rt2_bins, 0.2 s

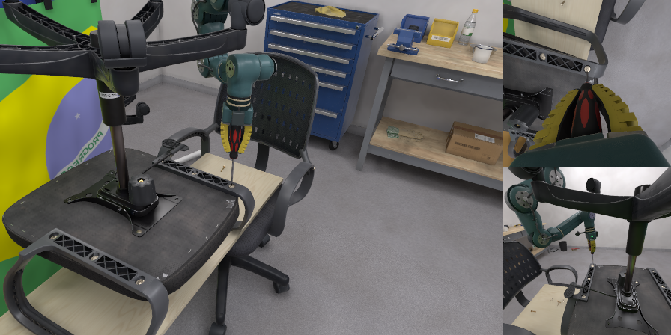R 115 -160 893, 0 -7 -100, 87 50 -4, 15. Base. Camera 529 -955 1425, -34 76 -55, 89 45 7

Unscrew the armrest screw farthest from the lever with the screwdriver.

0 128 128 128 128 128 38 244 128 128 128
